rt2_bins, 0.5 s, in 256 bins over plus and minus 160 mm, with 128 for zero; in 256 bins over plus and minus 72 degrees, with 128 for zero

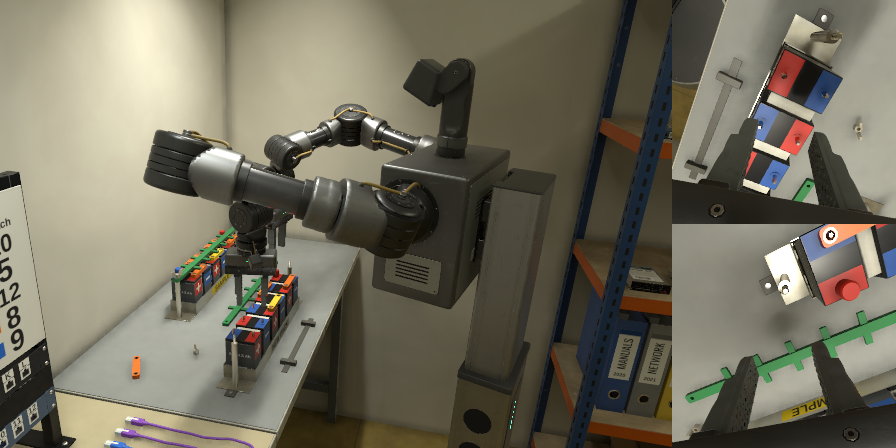R 558 -83 168, 0 0 -100, -12 99 0, 46. L 398 238 178, 0 0 -100, 86 51 0, 44. Base. Camera -272 1078 749, 45 -83 -33, -87 -49 5

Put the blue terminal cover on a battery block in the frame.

0 128 129 128 128 128 128 148 128 129 128 128 128 128 153 169 133 150
